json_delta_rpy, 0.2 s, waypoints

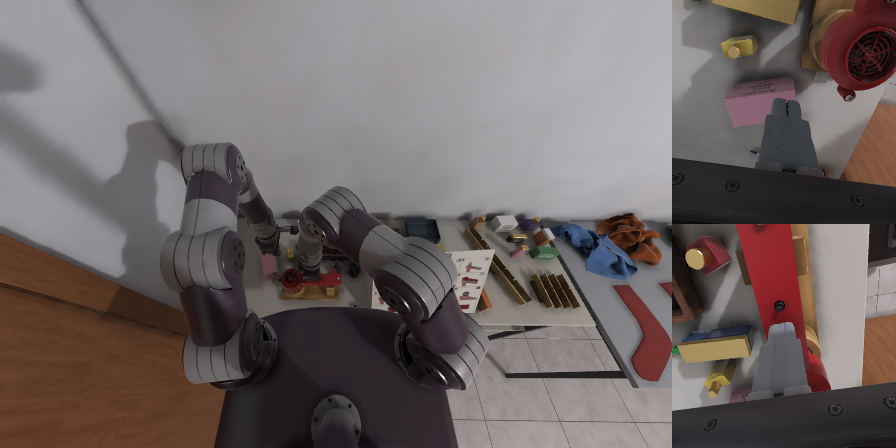R 326 79 921, 0 0 -100, -100 1 0, 0. L 403 223 957, -1 0 -100, -100 1 1, 0. Base. Head 0 56. Camera 14 2 1727, 56 0 -83, 0 -100 0

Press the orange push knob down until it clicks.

{"right": {"position": {"x": -0.2, "y": -0.2, "z": -6.2}}, "left": {"position": {"x": 0.1, "y": 0.1, "z": -0.1}, "rotation": {"roll": 0.1, "pitch": 0.0, "yaw": 0.0}, "grip": 0.05}}
